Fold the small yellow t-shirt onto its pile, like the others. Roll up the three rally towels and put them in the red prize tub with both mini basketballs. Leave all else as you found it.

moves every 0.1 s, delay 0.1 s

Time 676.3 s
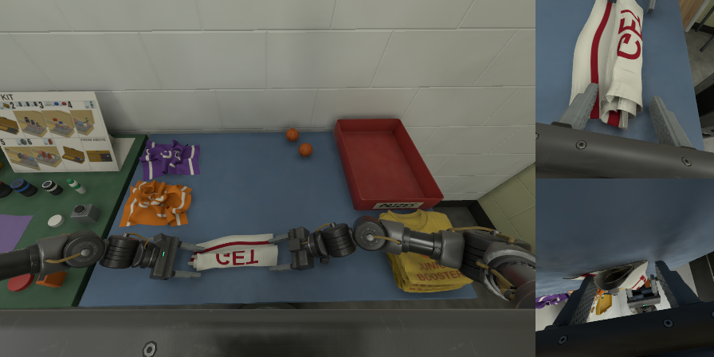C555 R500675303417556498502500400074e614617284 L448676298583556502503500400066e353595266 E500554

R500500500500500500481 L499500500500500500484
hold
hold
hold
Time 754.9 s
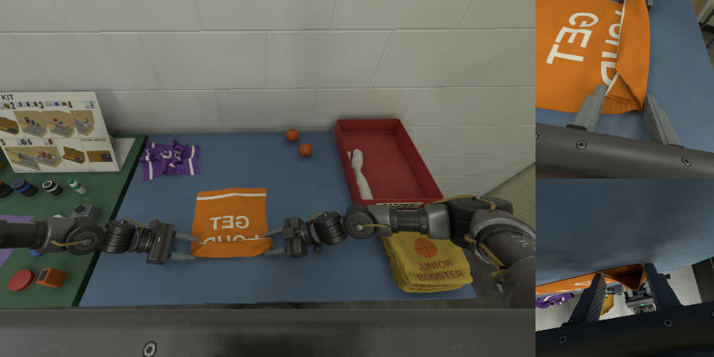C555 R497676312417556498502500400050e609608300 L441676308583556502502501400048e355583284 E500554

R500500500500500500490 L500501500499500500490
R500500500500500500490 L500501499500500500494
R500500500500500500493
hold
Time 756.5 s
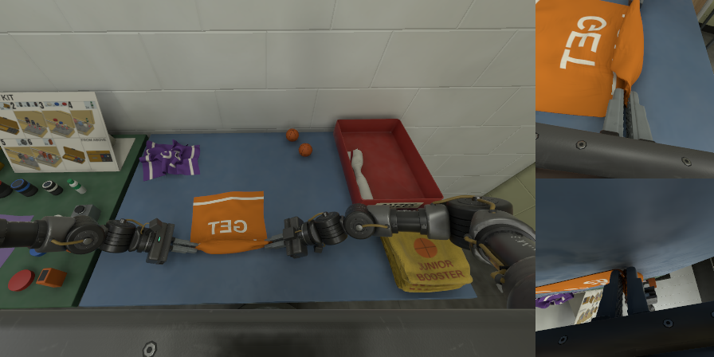C554 R497676312417556498502500400007e609608300 L441676309583556502502500400006e355583284 E500554

hold
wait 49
R500491502497501503500 L499492501497498497500
R499482504495503507500 L498482503495497493500
R499476505494504508500 L497476504494496491500
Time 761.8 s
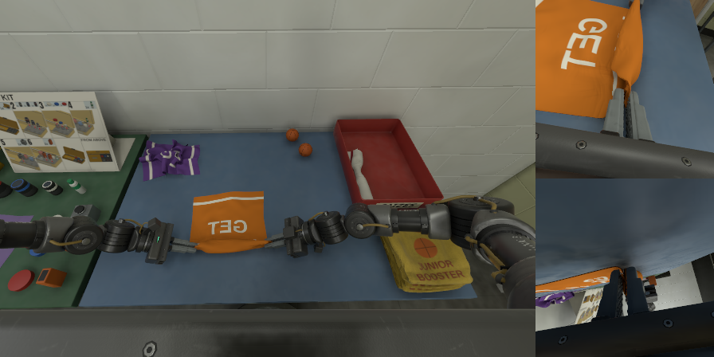C555 R497673312415552498501497400007e610607299 L441673309585552502505497400005e354582282 E500554

R498476504491505508500 L497476504492495491500
R499479505480510508500 L497479504481490491500
R499484506467516507500 L498484505468484492500
R500491504456521504500 L498491504455479494500e498501496
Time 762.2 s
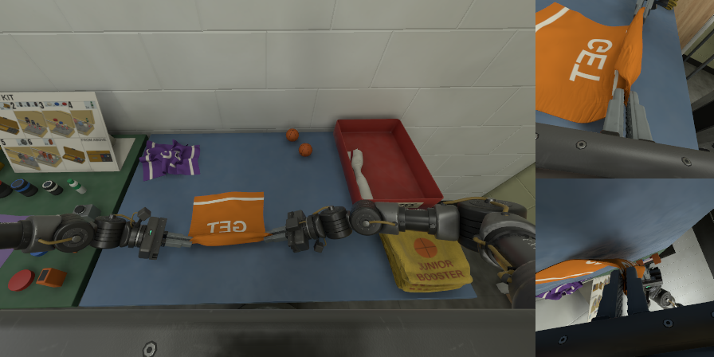C555 R496665314409542498489471405007e613608297 L440665311590543503516471406005e352581279 E500554

R500496503449524501500 L499497502448477496500
R500500501446524499500e500507493 L499500501446476498500
R500500502445524498500 L499500501446475499500
R500500501445524498500 L499500501446475499500
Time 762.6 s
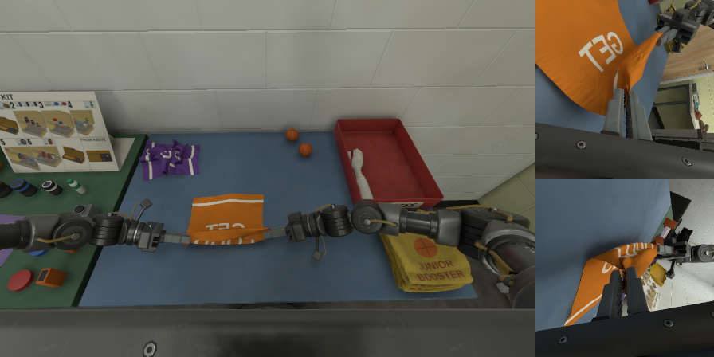C555 R496663315409540498465417456007e613611293 L439664312591541502538418458005e351582277 E500554

R500500502446524498500 L499500501446476498495
R500500502446525498500 L499500501445476498500
R499499502446524498500 L500500502445475499500
R500500501445524498500 L499499502445475499500e500502498
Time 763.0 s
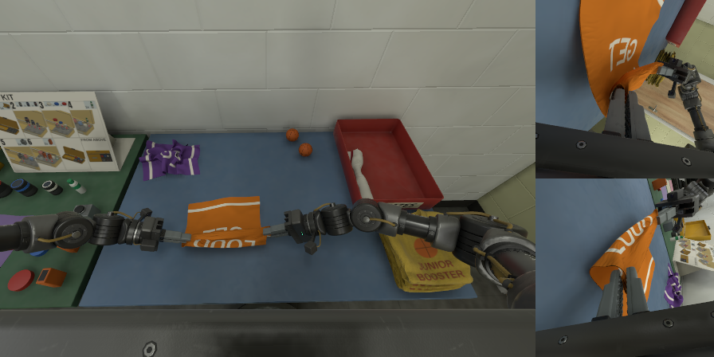C555 R496663316409541498461415536007e612614290 L439664312591541502537415538003e351584275 E500554

R500500502446524498495 L499499501446476499500
R500500502445525498500 L499499501446476498500
R500499502449523499500e498507494 L500500501449477498500
R500499501466515499500 L499500500466484499500
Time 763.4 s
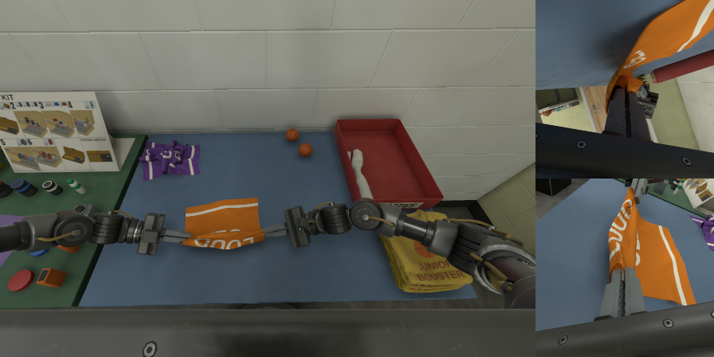C555 R495663317409541498483466592004e611618287 L439663313591540502513466593003e351585274 E500554

L499500500485493500500
hold
hold
R501500500500501500500
L500500500
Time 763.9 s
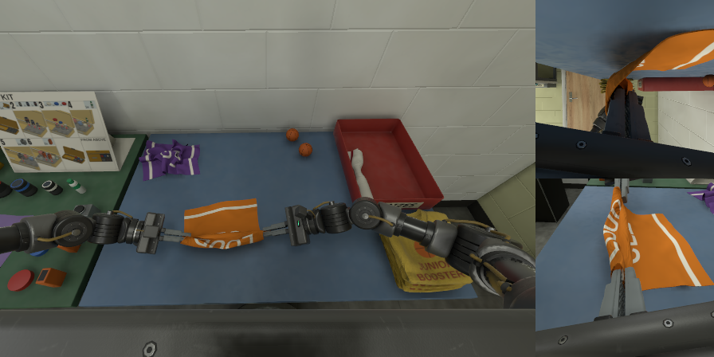C555 R495663317409541497487477597004e610618287 L439663313591541503507478597003e351585273 E500554

hold
hold
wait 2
R494500503487506499500 L493500499487494500500
R487500507473511499500 L487500499474488499500
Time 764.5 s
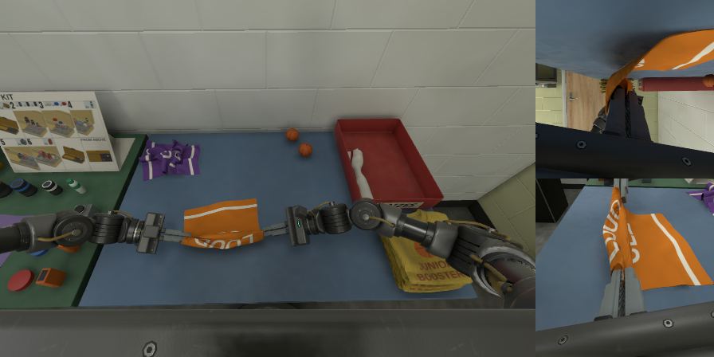C555 R495663317409541498489479597004e610618287 L439663313591541503507479598003e351585273 E500554

R482500508466515499500 L482500499466485499500
R483500509465516499500 L483500499464485499500
R488500506461518498500 L487500500460483499500
R494500504456519498500 L493500499457481499500e499499497
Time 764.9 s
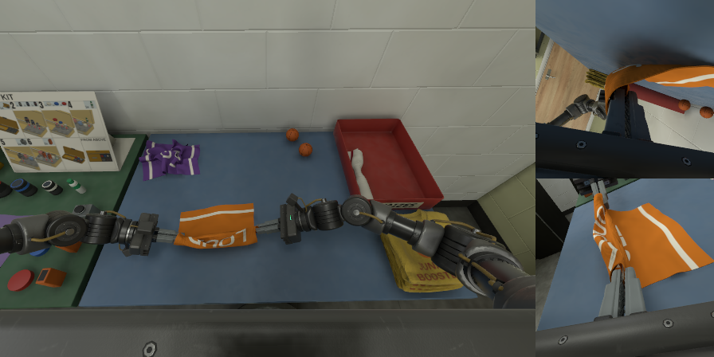C555 R489663320409540498509525596004e603622287 L433663312591541502486525596003e350585270 E500554

R497500502454521499500 L496500499454479499500e499500497
R497500502453521499500 L496499500453479499500e499500497
R497500501453521498500 L496500500453479499500
R496499502453521498500 L496500500453479499500
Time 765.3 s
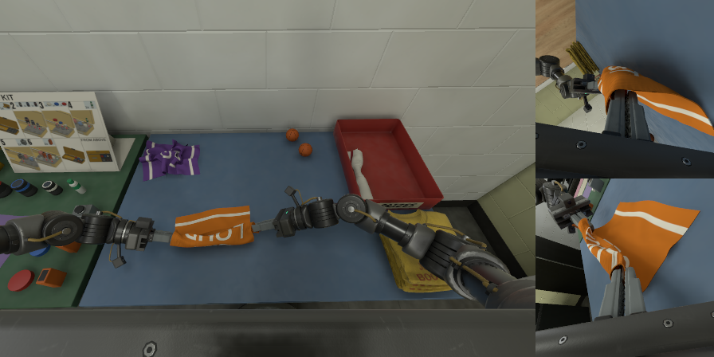C555 R487663321409540498532576557004e598626285 L431663312591541502465575555003e349585269 E500554

R496500501454521499500 L496500500453479498500
R497500501454521499500 L497499500453479498500
R497500501452521499500e491507495 L497499500453479498500
R497500502452521499500 L497500500453479499500
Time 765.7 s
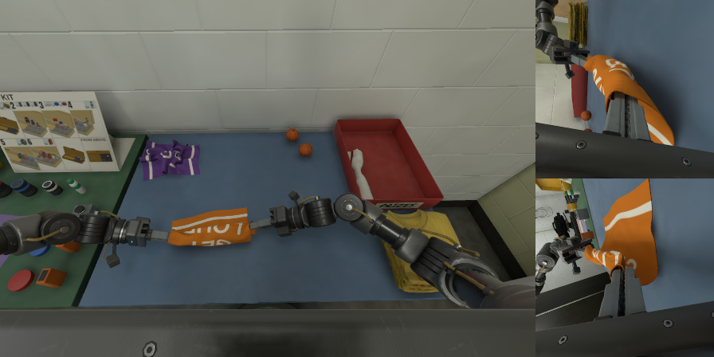C555 R485663322409541498541591490004e595630282 L430663313591541502460591488003e349587267 E500554

R496500502453521499500 L496500500453479499500
R496500501457519498500 L497500500456480499500e500501498
R498500501471513499500 L498500500472487499500
R499499501 L499500500488494499500
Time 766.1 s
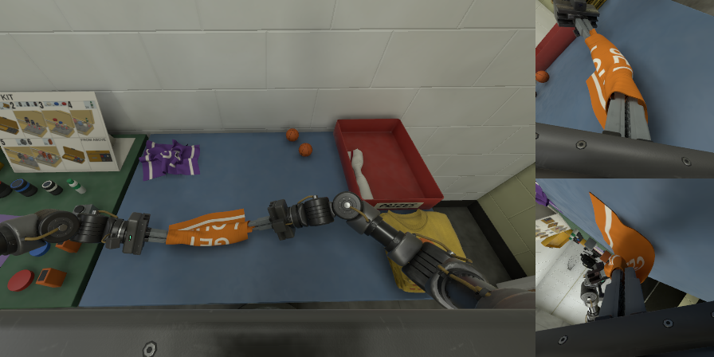C555 R484663322409541498531565431004e591632280 L428664312591541502473565429003e349587265 E500554

hold
hold
hold
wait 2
L500499500
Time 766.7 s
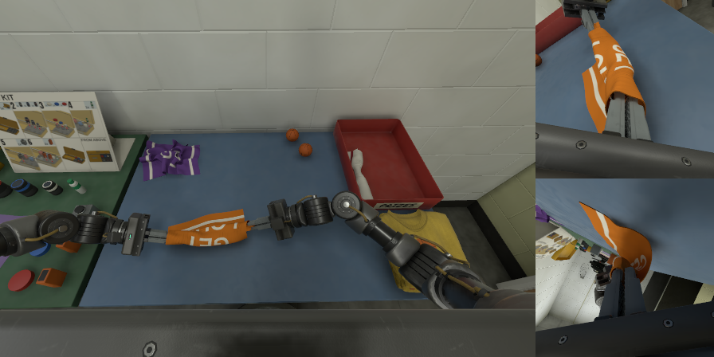C555 R484663322409540498529561427004e590632280 L428664313591541503475562425003e349588265 E500554

hold
L500499500
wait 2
R505505491502499495500 L504505494502502505500
R509510483505498490500 L508510487504503510500
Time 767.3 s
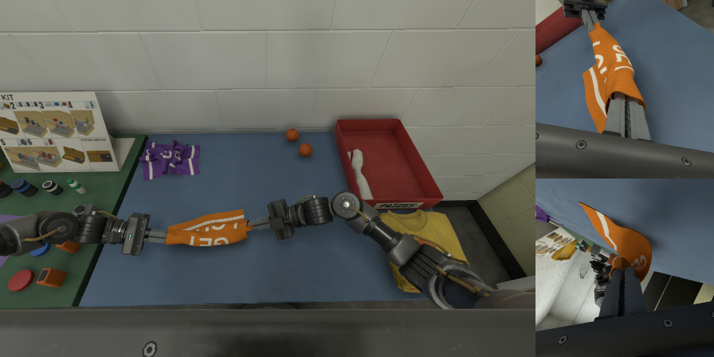C555 R484664321409542498531562427004e591632280 L429664312591542502473562426003e349587265 E500554

R511513477507497488500 L510512483506503513500
R511513477507496488500 L509513483506503513500
R510513478506496488500 L508513484505504513500
R510513481504496488500 L508513486504504512500
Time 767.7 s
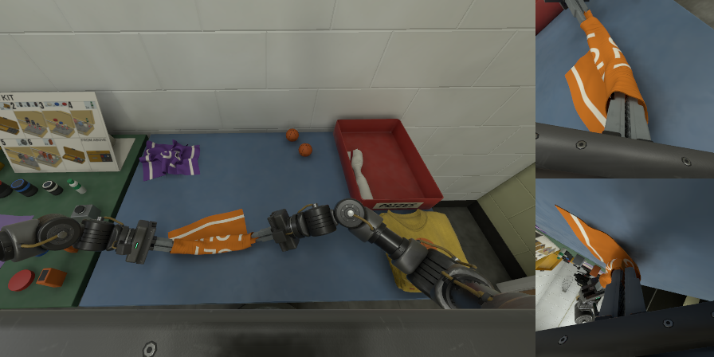C554 R488669313418557499544562435004e594632277 L432669306582557502459562433003e348586264 E500554

R509513481504496488500 L508513487503503512500
R509512483504497489500 L507512487503503511510
R506508488502498493500 L504508491502502507506
L502503496501501503500
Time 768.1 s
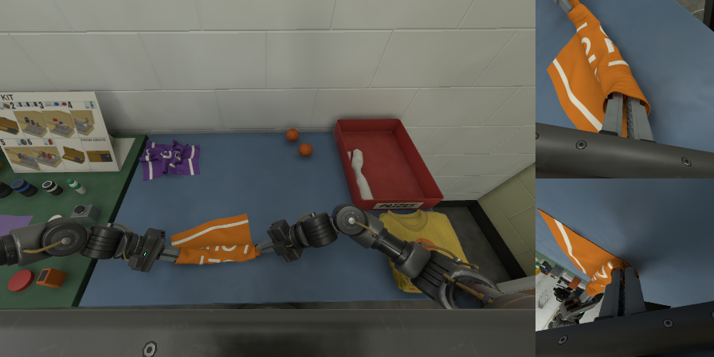C554 R491674306426568498555558440004e596632276 L435674301573568502448558437013e349587264 E500554

R500501499500500499500
hold
hold
L500499500500500500509
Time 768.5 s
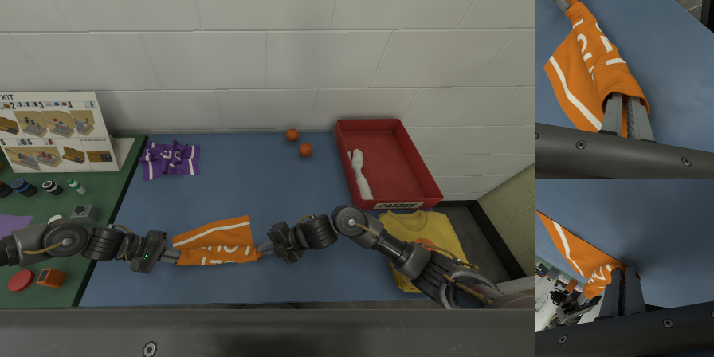C555 R492674306427568498555558440004e596632276 L435674301573568502448558437008e349588264 E500554

hold
L500499500
hold
hold
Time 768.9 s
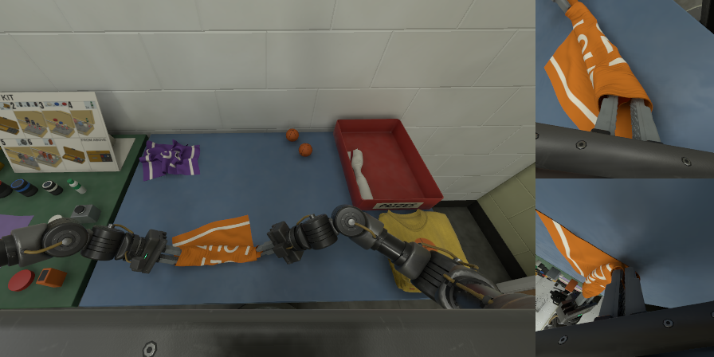C555 R491674306427568498555558440004e596632276 L435674301573568502448558437017e349587264 E500554

L499500500
L497499500
L493497500501501500500
L489495500502502500500
L488493499502502500500
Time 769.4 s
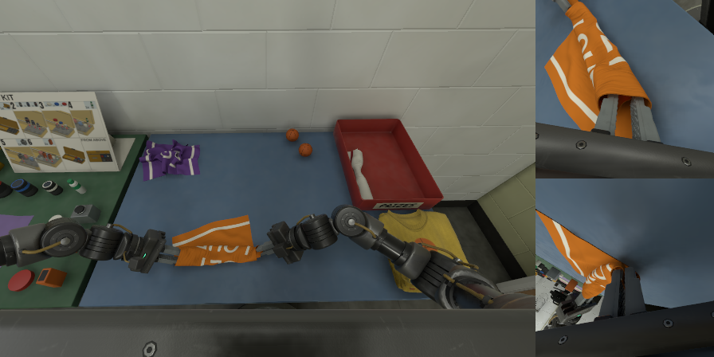C555 R491674306427568498555558440004e595632276 L433673301573568502447558438017e348586263 E500554

L488493499502502500500
L489492499503502500500
L488493500504503500500
L489492500506506500500
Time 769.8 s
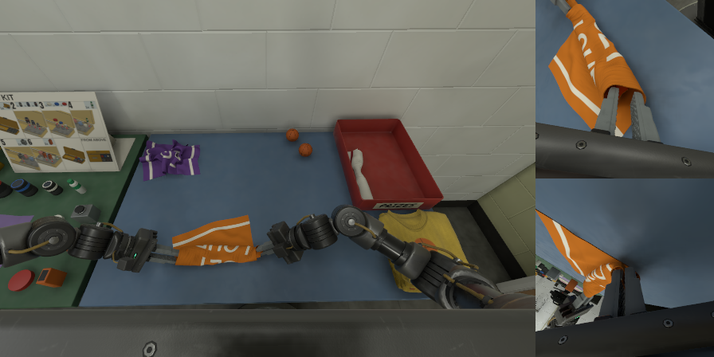C555 R491674306427568498555558440004e595632276 L428670300573568502445560442017e346582261 E500554

L489492500510510500500
L490491500512512501500
L491492499512511501500
L494495500508507500500
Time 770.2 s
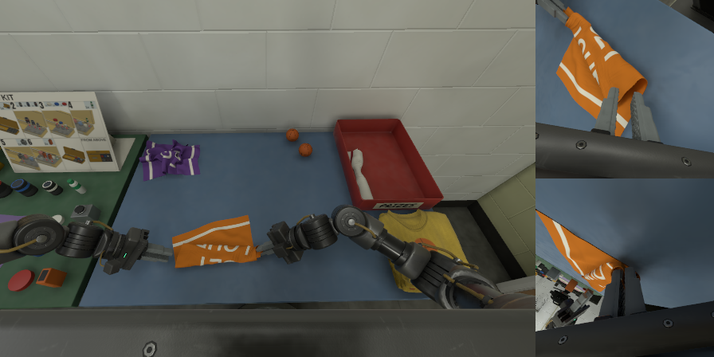C555 R491674306427568498555558440004e596632276 L424667300573568502438567458017e344578260 E500554

L498498500
hold
hold
hold
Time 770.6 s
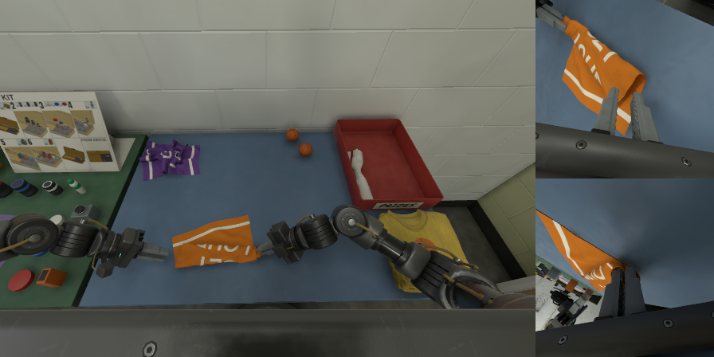C555 R491674306427568498555558440004e596632276 L423666300573568502437569464017e344577259 E500554

hold
R501500500500500500510 L500500501517516500500
R501500500500500500511 L500499502534532500503
L501499503544541501500
R500499500 L501499503545541501500
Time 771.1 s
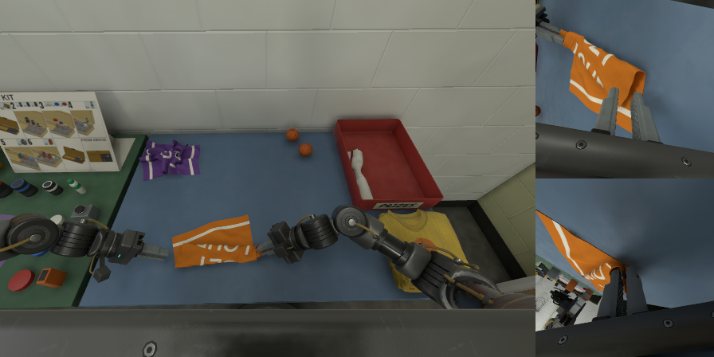C555 R492674306427568499555558440015e596632276 L423666301574567502433574503017e344577260 E500554

R504496500501498500500 L501499503545541500500e500497505
R509494500503497500500 L501499503546541500500
R513493500504497500500 L501499503545540500500
R513493500506495500500 L501499503546540500503
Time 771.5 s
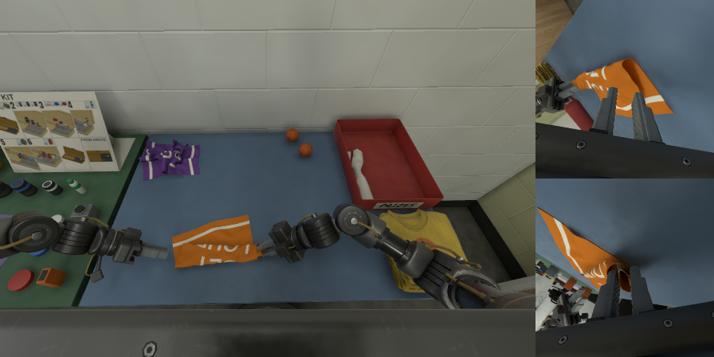C555 R494672306427568498556559442015e599631276 L424665302575566502456547577020e344577261 E500554

R511491500514486501503 L501499502546540500500
R510490501524477502500 L501499503546540500500
R509489501530472502500 L501499503546540501500
R508490500529474502500 L501499503543537501500
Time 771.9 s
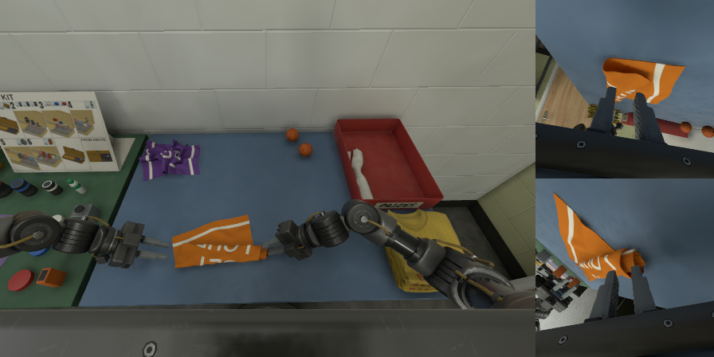C555 R498668306426567498565570472018e604627278 L424665303576565502508488599023e345577262 E500554

R505493500519483501500 L501499501528524500500
R502497500508493501500 L500500500512510500500
hold
R500500500500500500500
